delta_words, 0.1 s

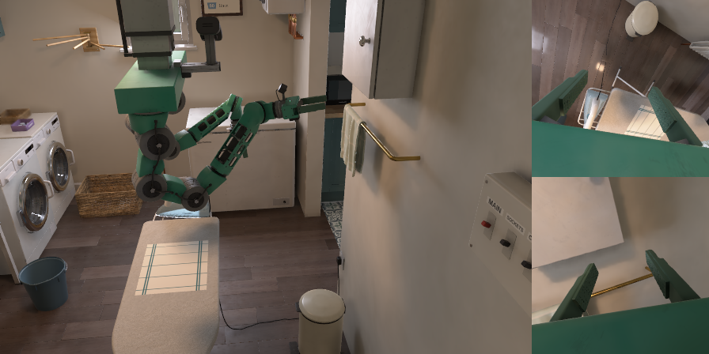R 192 444 1448, 96 -20 -17, -17 0 -99, 80. L -127 848 1957, 14 99 -8, 24 -11 -96, 104. Base. Camera 2047, -1 45 89, 100 2 0

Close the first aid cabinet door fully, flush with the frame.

done
